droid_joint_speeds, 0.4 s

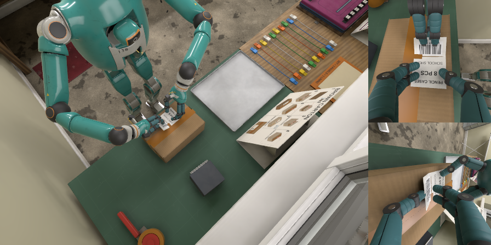R joints 47 48 -29 85 100 -74 -64, 505 -146 130, 3 75 -67, 1 67 75, 13, tips 0 -17 145, 12 14 146, -12 14 146. L joints 70 30 -57 86 77 -62 58, 503 -70 124, 10 -57 -82, -99 1 -12, 38, tips 0 27 144, 12 -28 146, -12 -28 147. Torso joints 478. Base. Camera 886 -311 1096, -29 24 -93, 68 73 -2

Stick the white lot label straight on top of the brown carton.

[0.00, 0.00, 0.00, 0.00, 0.00, 0.00, 0.00, 0.84, 0.000, -0.002, 0.004, 0.000, 0.000, 0.000, 0.000, 0.003, 0.001, 0.00, -0.01, 0.00, -0.01, 0.00, 0.00, 0.00, 0.65, 0.000, 0.005, 0.002, 0.000, 0.000, 0.000, 0.000, 0.000, 0.000, 0.000, 0.000, 0.000, 0.000]
